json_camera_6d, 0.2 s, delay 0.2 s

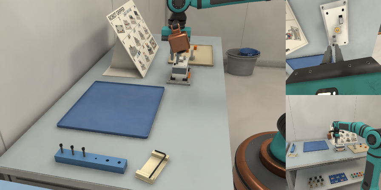R 132 -155 1073, 1 87 49, 98 7 -16, 12. Camera 495, -2 -87 -48
{"arm": {"position": [0.132, -0.155, 1.073], "rotation": [0.176, -0.480, 0.859, 0.984, 0.075, -0.160], "gripper": 0.012}}

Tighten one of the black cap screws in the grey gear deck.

{"arm": {"position": [0.132, -0.139, 1.082], "rotation": [-0.009, -0.485, 0.874, 1.000, -0.017, 0.001], "gripper": 0.012}}
